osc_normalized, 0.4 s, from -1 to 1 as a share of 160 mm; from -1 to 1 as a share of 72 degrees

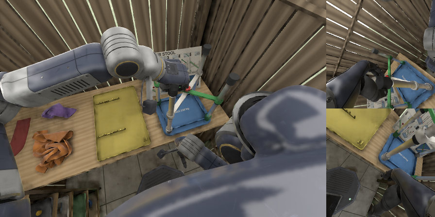R 167 -170 926, -40 2 -92, 88 -26 -39, 96, tips 15 -12 123, 21 106 124, 4 106 125, -13 107 122, -28 104 102. L 336 -194 1235, 32 -15 -93, 26 96 -7, 30, tips 15 -22 124, 24 -67 125, 6 -66 125, -10 -42 56, -22 -41 51. Base. Head -27 59. Camera 93 -32 1572, 47 -23 -85, -45 -89 0

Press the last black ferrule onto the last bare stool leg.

[0.000, 0.000, 0.000, 0.000, 0.000, 0.000, -1.00, 0.000, 0.000, 0.000, 0.000, 0.000, 0.000, 0.000, 0.000, 0.000, 0.000, 0.000, 0.000, 0.000, 0.000, 0.000, 0.002, 0.002, -0.030, 0.000, 0.000, 0.000, 0.68, 0.000, 0.000, 0.000, -0.007, 0.001, 0.003, 0.005, 0.011, -0.004, 0.001, -0.006, 0.001, 0.000, 0.000, 0.000, 0.000, 0.000, 0.000, 0.000, 0.000]
